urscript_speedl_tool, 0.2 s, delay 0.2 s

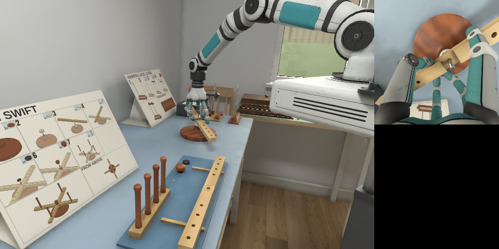R 62 346 1201, 2 100 -3, -98 1 -20, 34, tips 0 -27 147, 89 -29 145, 13 20 146, -14 20 145, -89 -29 145. Camera 428, 1 31 95, 100 -4 0

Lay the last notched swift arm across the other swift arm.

speedl(in_tool([0.200, 0.001, -0.049, -0.02, -0.05, 0.18]), a=5)
rq_move(179)
set_thumb([0.000, 0.000, 0.000])
set_index([0.026, -0.010, -0.015])
set_middle([-0.006, -0.002, 0.003])
set_ring([0.002, -0.006, 0.002])
set_little([-0.033, -0.010, -0.027])
